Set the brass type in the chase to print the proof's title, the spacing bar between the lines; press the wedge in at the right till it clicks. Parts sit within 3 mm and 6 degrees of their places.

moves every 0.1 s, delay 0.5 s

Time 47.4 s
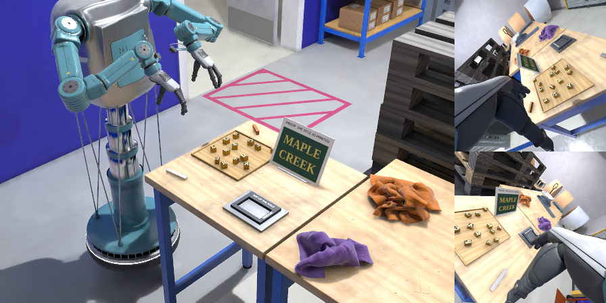C533 R448753711500600500584500445096t515488623i521606624m504606625e370727684 L476764782500600500416500554096t515512623i521394624m504394625e480738862

hold
B501498500
B503493499
B506485497
B509477496
B511470495
B513464494
B516458493
B518452492
B520447492
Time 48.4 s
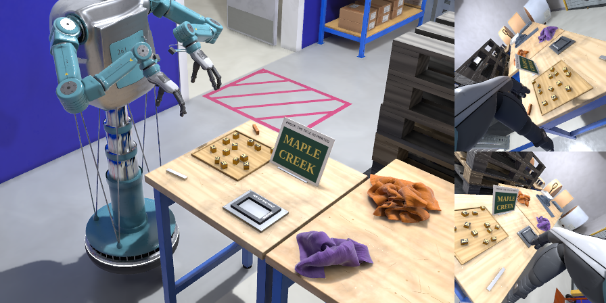C533 R446753704500600500583500445096t515488623i521606624m504606625e368727677 L475764776500600500416500555096t515512623i521394624m504394625e479737855

B522444491
B523441490
B523438489
B524436489
B524435490
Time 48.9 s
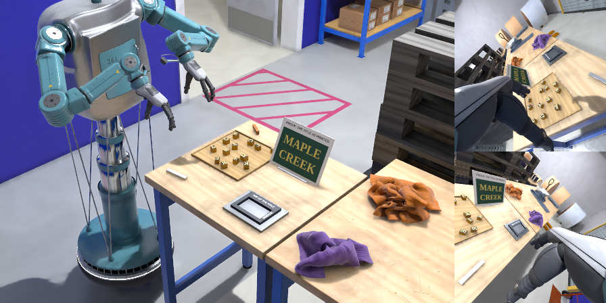C533 R438753676500600500582500443096t515488623i521606624m504606625e358727652 L468764747500600500418500557096t515512623i521394624m504394625e475738826

B524435490
B524436489
B524438489
B523441490
B521444491
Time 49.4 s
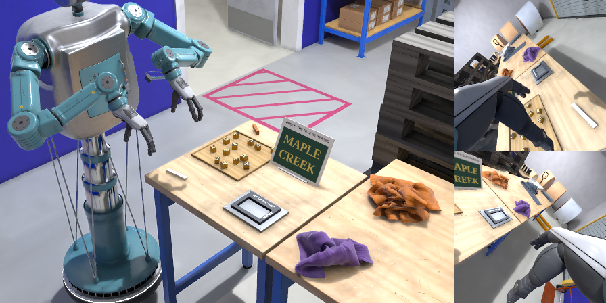C533 R424753638500600500579500439096t515488623i521606624m504606625e344727617 L457764707500600500420500561096t515512623i521394624m504394625e467738786

B519448492
B518453492
B516459493
B513465494
B511472495
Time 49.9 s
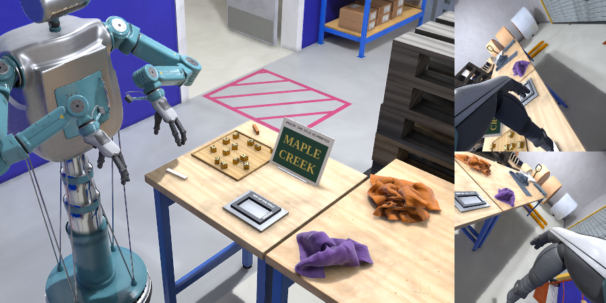C533 R409753600500600500577500436096t515488623i521606624m504606625e328727583 L445764668500600500423500564096t515512623i521394624m504394625e458738747

B508478497
B506485498
B503493499
B505499499
B514502497
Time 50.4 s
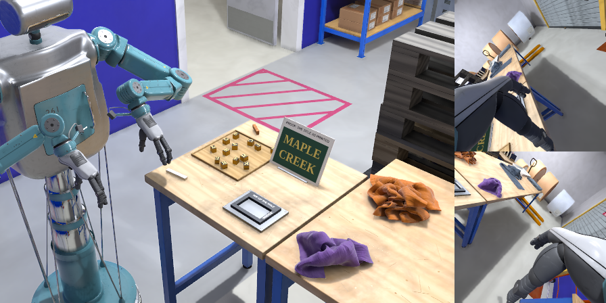C533 R399753576500600500575500434096t515488623i521606624m504606625e318727561 L437764644500600500425500566096t515512623i521394624m504394625e452738722

B528503495
B541504493
B551504492
B557505491
B559505490
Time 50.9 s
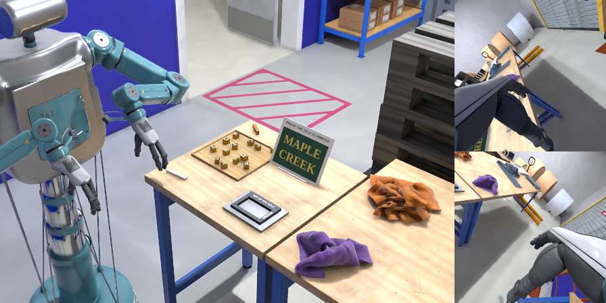C533 R398752572500600500575500434096t515488623i521606624m504606625e317727556 L436764639500600500425500566096t515512623i521394624m504394625e453737716

B558505490
B553504491
B544504492
B532503494
B519502497
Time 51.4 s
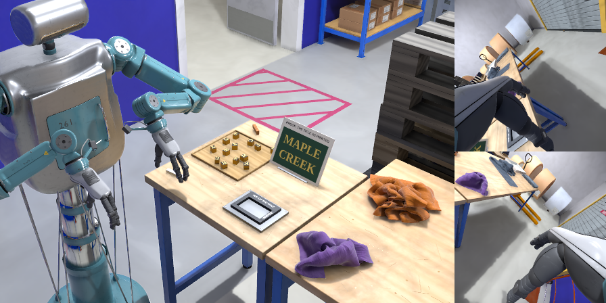C533 R418753553500600500573500431096t515488623i521606624m504606625e336727540 L458764618500600500427500569096t515512623i521394624m504394625e476738695

hold
hold
B500500500
Lm500503500
Li498500500m500520498
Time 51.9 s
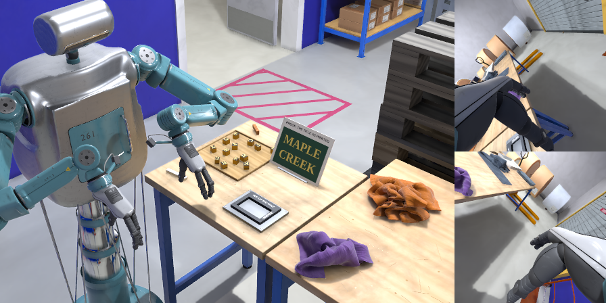C533 R433753537500600500571500429096t515488623i521606624m504606625e350727527 L475764602500600500429500570096t515512623i521394624m504394625e494737679

Li496500500m500547483
Li495500500m502556459
Lm502540454
Li498500500m502517466
hold
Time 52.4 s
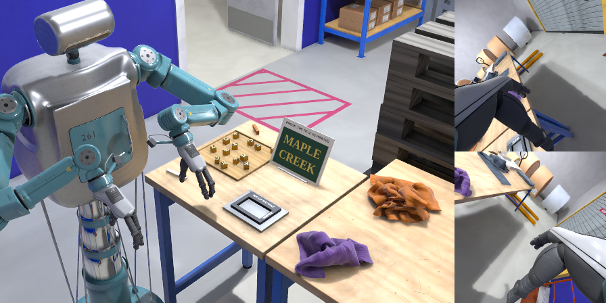C533 R433753537500600500571500429096t515488623i521606624m504606625e350727527 L475764602500600500429500570096t515512623i521394624m504400625e495738679

hold
hold
hold
L499501498501503501500e498504500
L496501496501506501500e494509499
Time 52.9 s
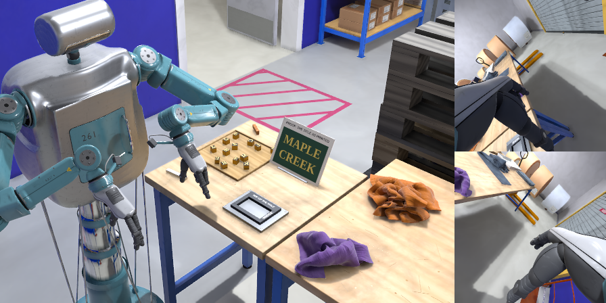C533 R433753537500600500571500429096t515488623i521606624m504606625e350727527 L475764602500600500429500570072t515512623i516395624m506456576e495738679

L494502495502510502500e490514499
L494503494502513502500e486519500
L495504494501516502500e482523502
L497506494501518502500e478526503
L500508496500519502500e474528505
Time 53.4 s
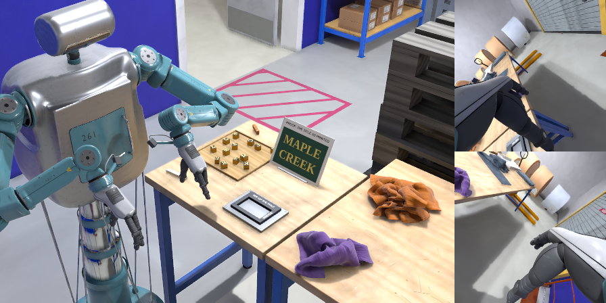C533 R432753537500600500571500429096t515488623i521606624m504606625e350727527 L474764601499600501432499573072t515512623i516395624m506457575e494739678

L503510499499519502500e470529507
L507513503498518501500e467529509
L511517507498516500500e465527511
L513521511498514499500e464523512
L515523515498512498500e464520513
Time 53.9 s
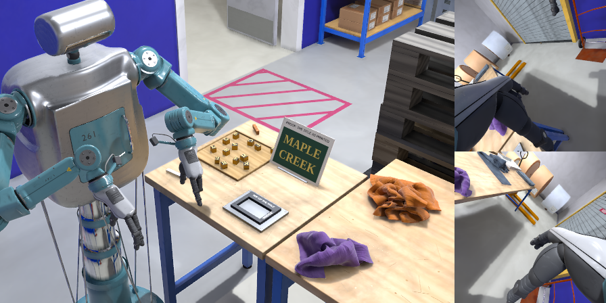C533 R432753537500600500571500429096t515488623i521606624m504606625e350726527 L472767598496600504456494590072t515512623i516395624m506457575e483751680

L515524518498510497500e466516514
L513523519498508497500e470513513
L511521518499506497500e475509511
L509517516500504498500e480506508
L506512511e487504505
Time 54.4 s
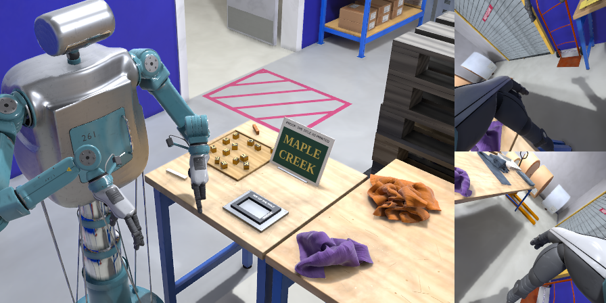C533 R432753537500600500571500429096t515488623i521606624m504606625e350726527 L477776602496600502483498598072t515512623i516394624m506457575e465765685

L503506505500501499500e494502502
hold
hold
hold
L493502517500504500500t500497501i500502501
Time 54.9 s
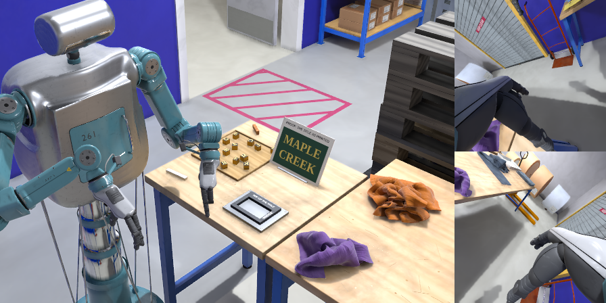C533 R432753537500600500571500429096t515488623i521606624m504606625e350726527 L483786611499600500493500600072t515512623i516394624m506457575e453769691

L487505535500508500500t500492501i499508501
L482507547500510500500t500489501i500511501
L480507551500511500500t500488501i500512501e479489550
L480508553501511500500t500488500i500513500e476484551
L480508553501511500500t500488500i500513500e475479550
L480508553501512500500t500489500i500512500e474474548
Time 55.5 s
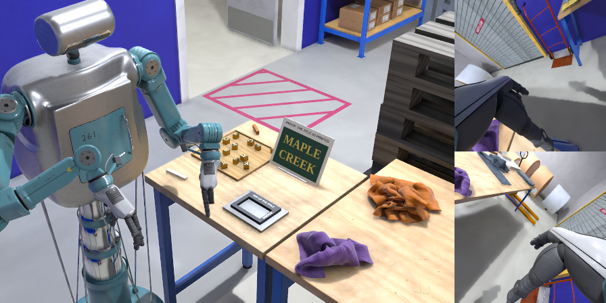C533 R433753537500600500571500429096t515488623i521606624m504606625e350727527 L482787616500600500497500600070t515511623i516396624m506457575e451768699

L480508553500512501500t500488500i500512500e472471544
L480508553500512501500t500489500i500512500e470468540
L480508553501512500500t500491500i500507500e469467535
L480508553501512500500t500491500i500505500e469466530
L480508553501511500500t500498499i500505499m500500499e469465525
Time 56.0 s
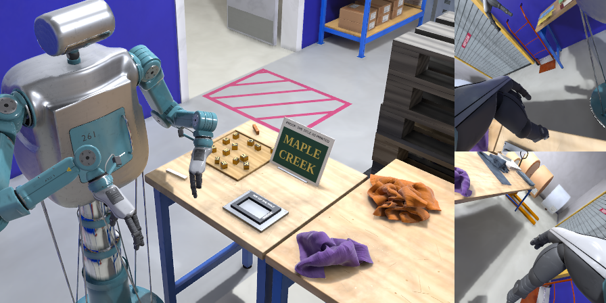C533 R432753537500600500571500429096t515488623i521606624m504606625e350726527 L472791643501600500517500599041t515492625i515416625m506457575e438759725

L480509553501511500500t501487497i502518496m500500497e466472515
L480510553501512500500t500498500i500501500m500499500e460485501
L481514552501512500500t500490498i500507498m500500499e460498490
L482519548501512500500t499504501i498492502m500500502e466506484
L487528532501511500500m500500501e481513483
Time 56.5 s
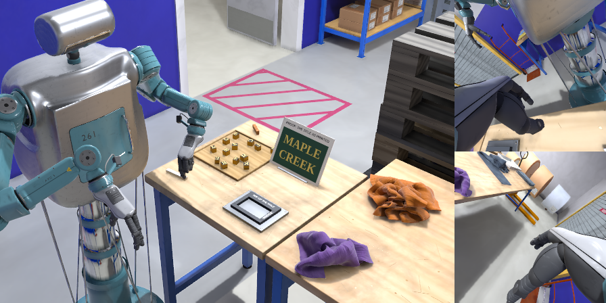C533 R432753537500600500571500429096t515488623i521606624m504606625e350726527 L461795671500600500538500593020t515478625i516429625m506457575e422741743

L493532515501509501500e497515488
L498523504501505501500
Li500499500
hold
hold
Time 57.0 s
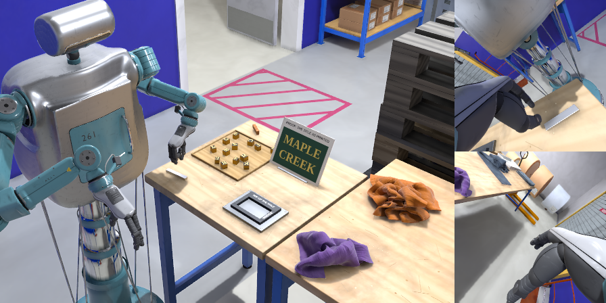C533 R432753537500600500571500429096t515488623i521606624m504606625e350727527 L451802698501600500556500583011t515472623i515435624m506457574e404739739

hold
hold
hold
L501500500
hold
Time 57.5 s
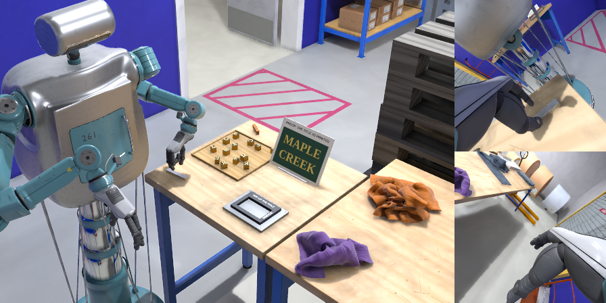C533 R432753537500600500571500429096t515488623i521606624m504606625e350727527 L450810700500600500561500579017t515476624i515431625m506456574e405742738

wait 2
L498511499500499500500
L497521499500498500500
L498520500
L499514500t500498500i500503500
L500509500t500495500i500505500
L500505500
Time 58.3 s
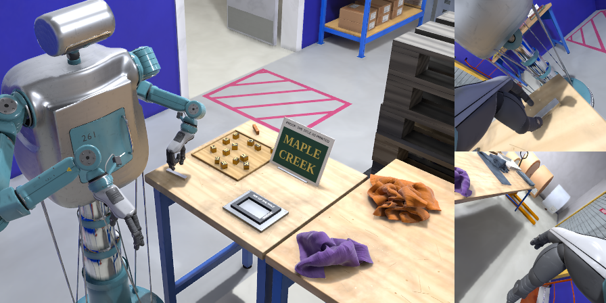C533 R432753537500600500571500429096t515488623i521606624m504606625e350727527 L450811700500600501560500580017t515476624i515431625m506456574e405743737

Lt500499500i500501500
Lt501496499i501505499m500500499
L500500500t500499500i500503500m499500500
Lt500497500i500505500m500500501
Lt500498501m500500501
